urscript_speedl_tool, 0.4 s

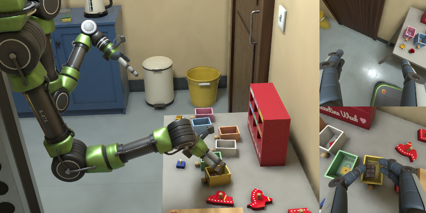R 142 850 1077, 63 77 9, 35 -18 -92, 29, tips 0 -24 145, 12 21 145, -12 23 146. L -173 718 1616, 60 77 23, 35 0 -94, 126, tips 0 75 145, 12 -74 147, -12 -74 147. Base. Camera 920, -3 50 87, 100 6 0

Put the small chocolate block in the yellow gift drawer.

speedl(in_tool([0.012, -0.042, -0.018, 0.30, -0.55, 0.21]), a=5) # right
rq_move(83) # right
set_thumb([0.000, -0.077, 0.000]) # right
set_index([0.000, 0.077, 0.002]) # right
set_middle([0.000, 0.074, 0.001]) # right
speedl(in_tool([0.000, 0.000, 0.000, 0.00, 0.00, 0.00]), a=5) # left
rq_move(0) # left
set_thumb([0.000, 0.000, 0.000]) # left
set_index([0.000, 0.000, 0.000]) # left
set_middle([0.000, 0.000, 0.000]) # left
set_base([0.000, 0.000, 0.000])
